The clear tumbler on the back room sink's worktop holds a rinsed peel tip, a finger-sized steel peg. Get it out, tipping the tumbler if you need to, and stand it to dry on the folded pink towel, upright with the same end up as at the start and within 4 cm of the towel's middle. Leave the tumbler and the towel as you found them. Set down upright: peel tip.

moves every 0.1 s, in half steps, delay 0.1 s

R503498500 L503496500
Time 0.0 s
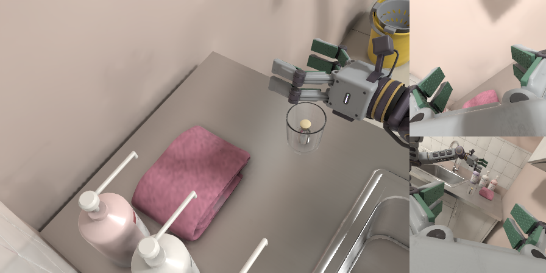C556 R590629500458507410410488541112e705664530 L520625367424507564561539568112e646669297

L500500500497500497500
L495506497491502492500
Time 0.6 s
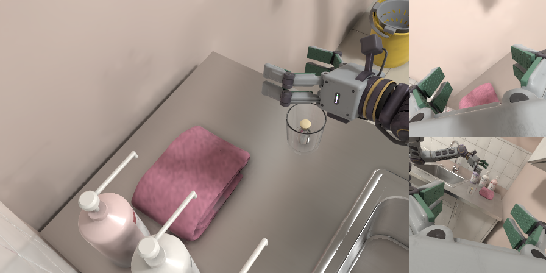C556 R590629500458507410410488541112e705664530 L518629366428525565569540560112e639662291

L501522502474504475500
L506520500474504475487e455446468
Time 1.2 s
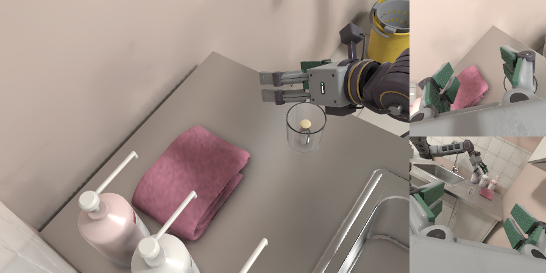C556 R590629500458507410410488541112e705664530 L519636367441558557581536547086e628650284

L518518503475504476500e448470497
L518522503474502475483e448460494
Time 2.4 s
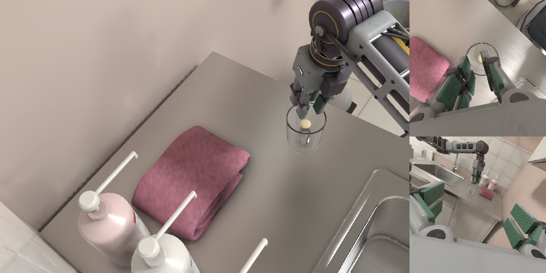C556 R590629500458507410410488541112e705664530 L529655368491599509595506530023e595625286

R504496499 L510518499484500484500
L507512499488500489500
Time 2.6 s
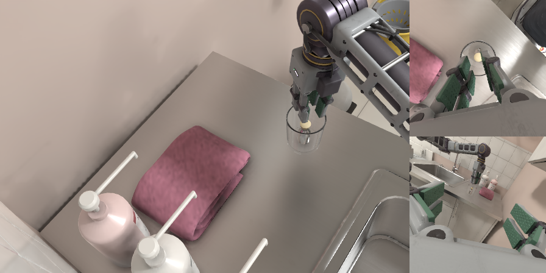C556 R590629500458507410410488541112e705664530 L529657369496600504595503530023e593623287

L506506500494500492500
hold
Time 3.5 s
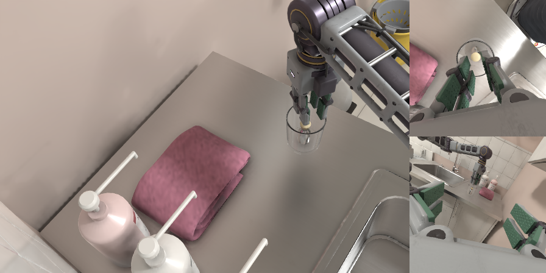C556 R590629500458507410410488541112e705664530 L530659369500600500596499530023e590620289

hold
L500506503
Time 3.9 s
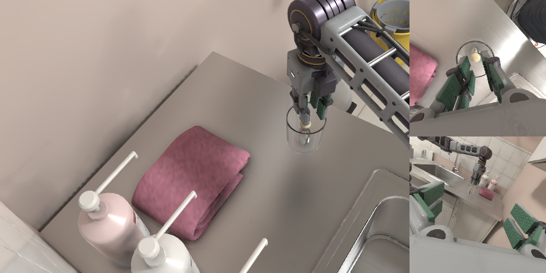C556 R590629500458507410410488541112e705664530 L530660369501600500595499530023e589620289

L501518502
L503520500
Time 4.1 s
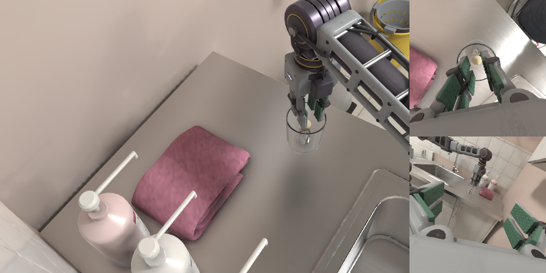C556 R590629500458507410410488541112e705664530 L529662369501600500595499530023e589619289

L504522499
L504522499
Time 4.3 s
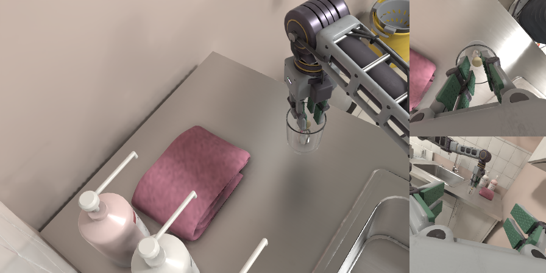C556 R590629500458507410410488541112e705664530 L529666369501600500596499530023e589620289

L503520500
L503516500
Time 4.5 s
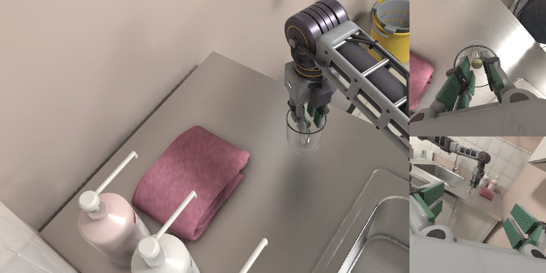C556 R590629500458507410410488541112e705664530 L529667369500600500596499530023e590620289

L503512500
L504506502
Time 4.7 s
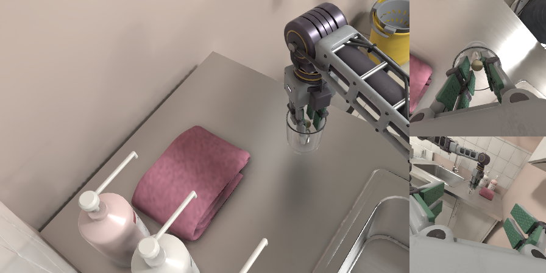C556 R590629500458507410410488541112e705664530 L529670369500600500596499530023e590620289

L504502502
L503500500
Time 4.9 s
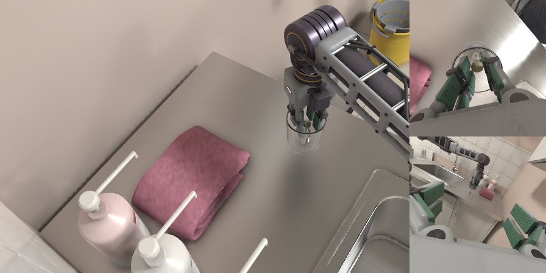C556 R590629500458507410410488541112e705664530 L529670369500600500596500530023e590620289

L503498500
hold
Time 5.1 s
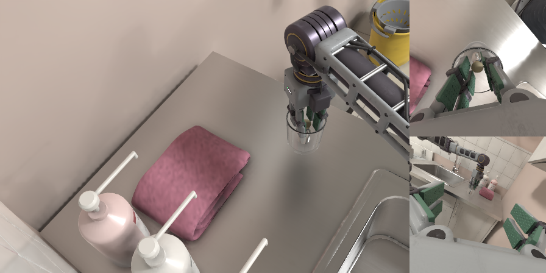C556 R590629500458507410410488541112e705664530 L529671369500600500596499530023e590620289

L503496500500500500477
hold
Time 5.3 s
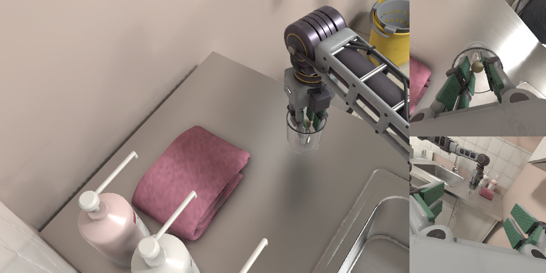C556 R590629500458507410410488541112e705664530 L529671369500600500596499530022e590620289

hold
hold
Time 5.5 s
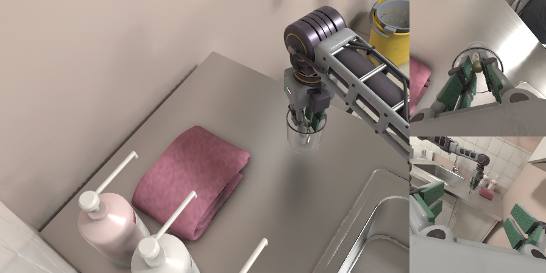C556 R590629500458507410410488541112e705664530 L529671369501600500596499530017e590620289

hold
hold
L503484500
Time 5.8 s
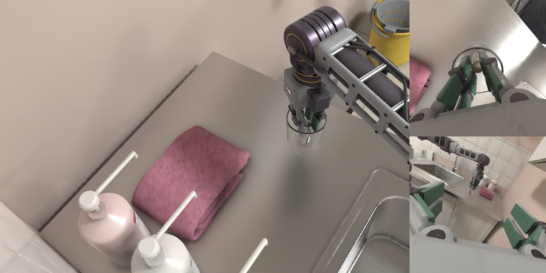C556 R590629500458507410410488541112e705664530 L529671369501600500596499530017e590620289

L503468500
L503450500
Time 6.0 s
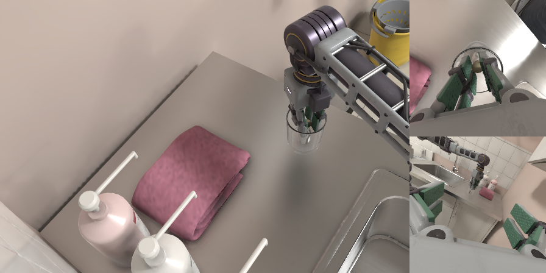C556 R590629500458507410410488541112e705664530 L529670369501600500596499530017e590620289

L503436500
L500426500
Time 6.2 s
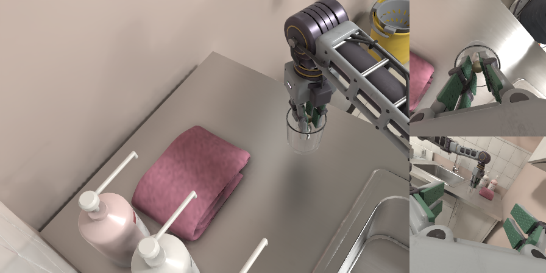C556 R590629500458507410410488541112e705664530 L529665369500600501595499530017e589620289

L492424496
L466434487
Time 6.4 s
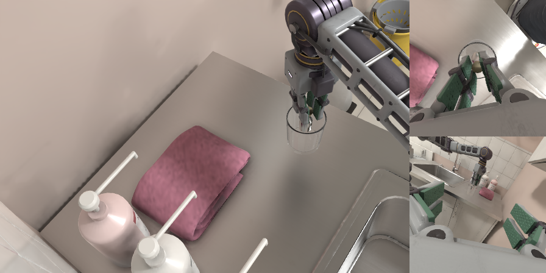C556 R590629500458507410410488541112e705664530 L529655369500600501596500530017e588619290

L438452479498500501500
L417474473
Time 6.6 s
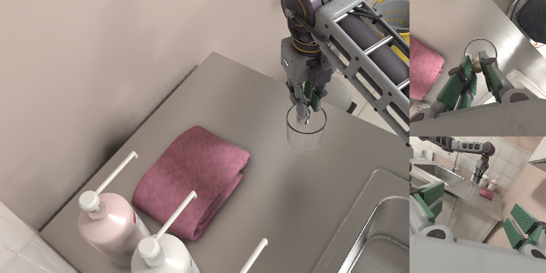C556 R590629500458507410410488541112e705664530 L524649367501600501596499530017e585615292

L409490469
L409498469
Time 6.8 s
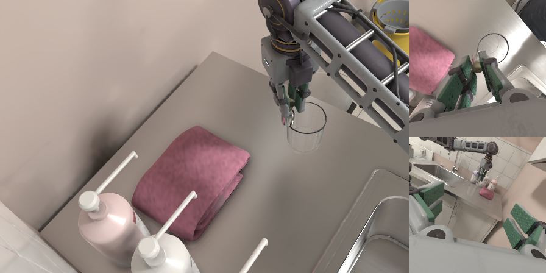C556 R590629500458507410410488541112e705664530 L517647365501600500596499530016e583613293

L411502468
L408504468
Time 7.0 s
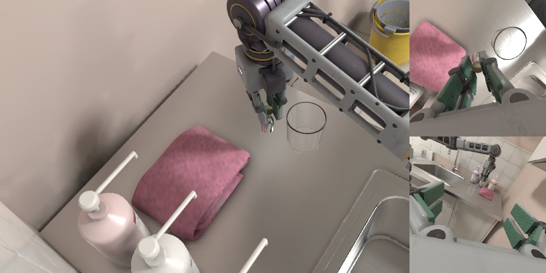C556 R590629500458507410410488541112e705664530 L506648362501600500596499530016e580609296

L409506469
L409508469500500503500
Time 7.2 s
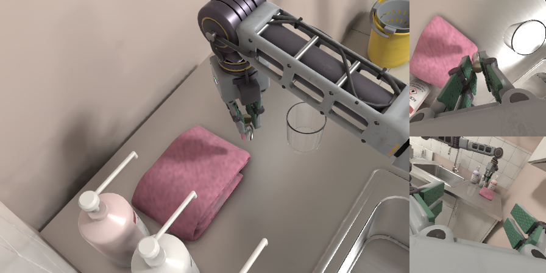C556 R590629500458507410410488541112e705664530 L493648358501600500596499530016e574602301

L411512468
L419516471
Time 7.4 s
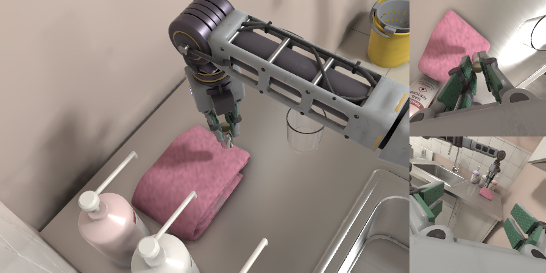C556 R590629500458507410410488541112e705664530 L484650355501600500596498529016e570597307

L430516475e465462561
L448518481e471474553
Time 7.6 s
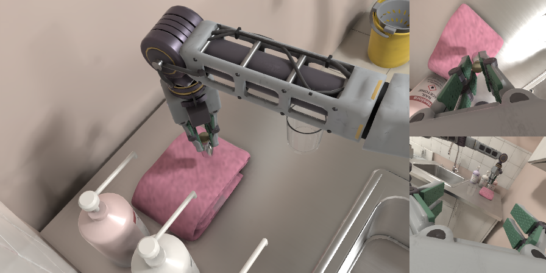C556 R590629500458507410410488541112e705664530 L475652352501600501596498529016e567594313

L466514487e478484542
L485510492e488492526
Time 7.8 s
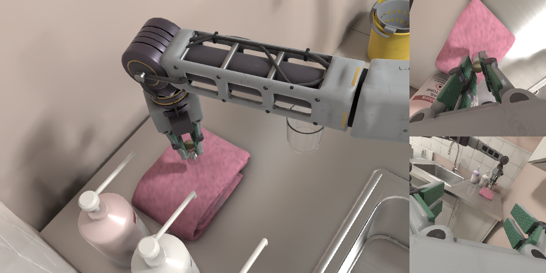C556 R590629500458507410410488541112e705664530 L469654350501600500596499529016e564592317

hold
hold
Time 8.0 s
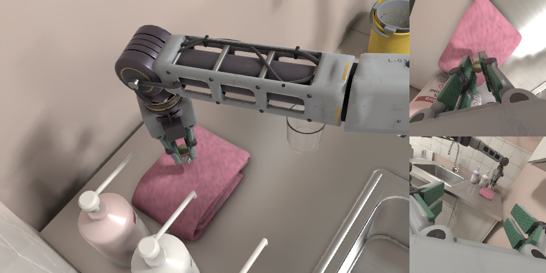C556 R590629500458507410410488541112e705664530 L468655349500600500596500529016e564592318

hold
hold
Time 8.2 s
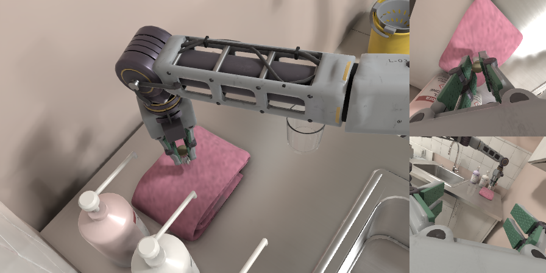C556 R590629500458507410410488541112e705664530 L468655349500600500596500529016e564592318

hold
L503508500
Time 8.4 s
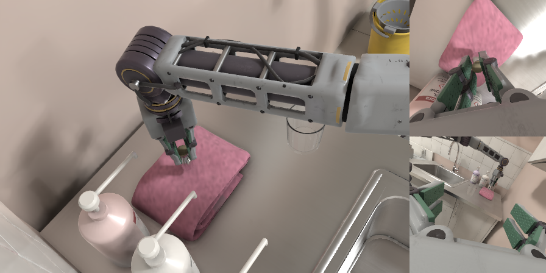C556 R590629500458507410410488541112e705664530 L468655349500600500596500529016e564592318

L504520499
L506520500
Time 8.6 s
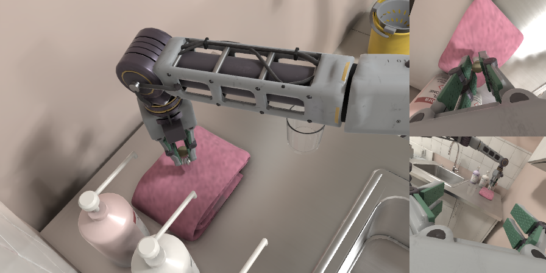C556 R590629500458507410410488541112e705664530 L468657349500600500596500529016e564592318

L506514500
L506508500e495492512
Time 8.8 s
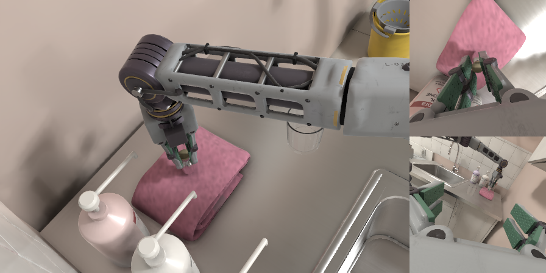C556 R590629500458507410410488541112e705664530 L468660349500600500596500529016e564593318

L504504499e493492514
Le495494512
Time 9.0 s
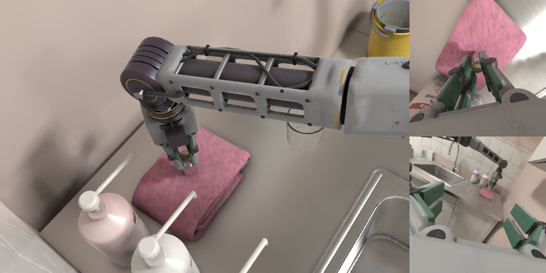C556 R590629500458507410410488541112e705664530 L468660349500600500596500529016e564592318

hold
L503500500
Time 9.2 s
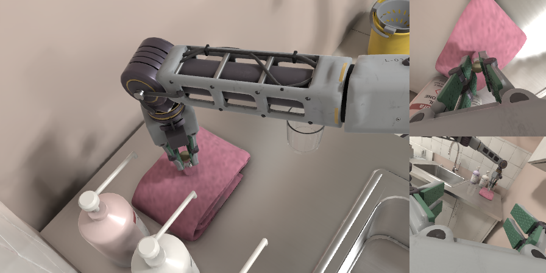C556 R590629500458507410410488541112e705664530 L468660349500600500596500529016e564591319

hold
L504498499500500500525
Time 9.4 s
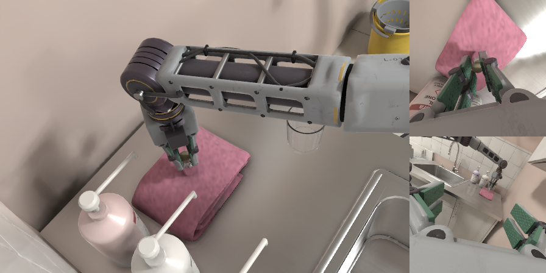C556 R590629500458507410410488541112e705664530 L468661349500600500596500529016e564591319

L504498499
hold
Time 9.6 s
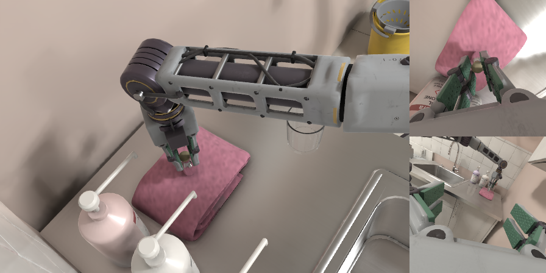C556 R590629500458507410410488541112e705664530 L468661349501600500596499529027e564591319

hold
L506490500500500503522
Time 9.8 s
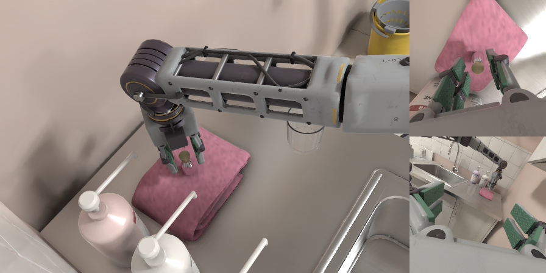C556 R590629500458507410410488541112e705664530 L468661349501600500596499529042e564591319

L506472500
L507452499500500506538
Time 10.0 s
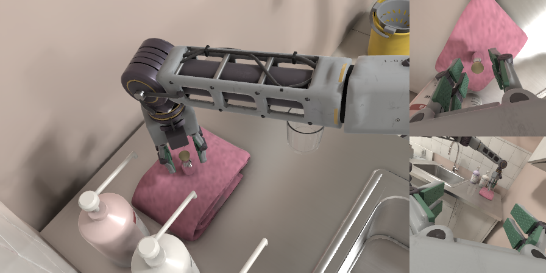C556 R590629500458507410410488541112e705664530 L468660349500600500596500529058e564591318

L513434503499500517500e525506461
L520430502498500528540e539532434
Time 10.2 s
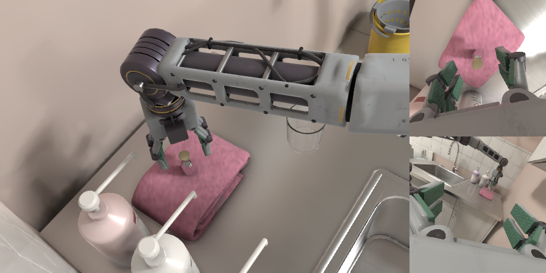C556 R590629500458507410410488541112e705664530 L468655349497600500596503529080e565590317

L533438501499500533500
L541452502497500531500
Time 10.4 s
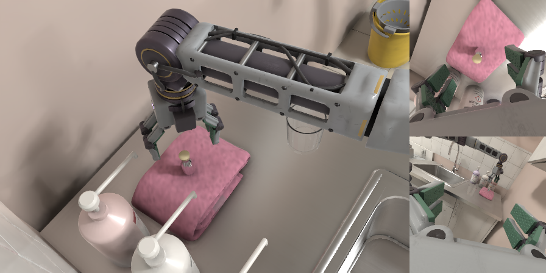C556 R590628500458507410410488541112e705664530 L471646349482598499594518529112e573597304

L548468504498500528500
L550478507498500523500
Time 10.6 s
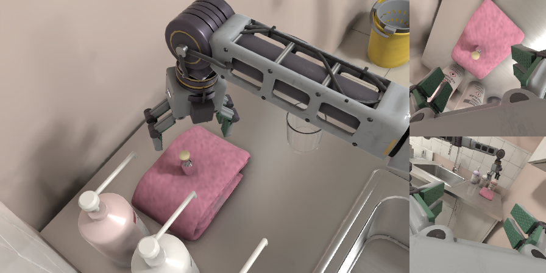C556 R590628500458507410410488541112e705664530 L475643350473596498592526529112e575601301

L538488505499500514500
hold
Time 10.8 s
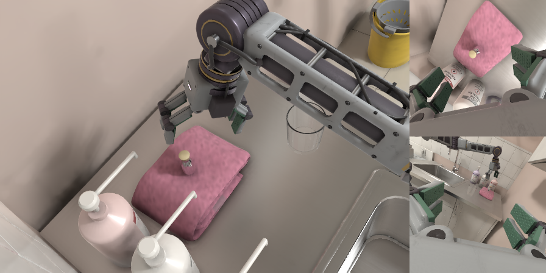C556 R590629500458507410410488541112e705664530 L480641350464593498589535529112e581612295

L506498500
hold
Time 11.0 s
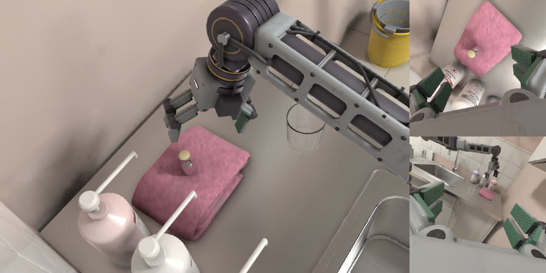C556 R590629500458507410410488541112e705664530 L481641350464593498589535529112e581612295

hold
hold
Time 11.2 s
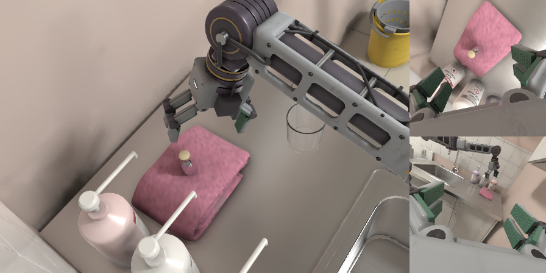C556 R590629500458507410410488541112e705664530 L481641350465594498589534529112e581612295

hold
L507496499
hold
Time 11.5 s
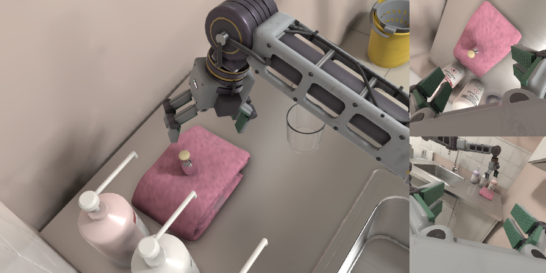C556 R590629500458507410410488541112e705664530 L481641350465594498589534529112e581612295

hold
hold
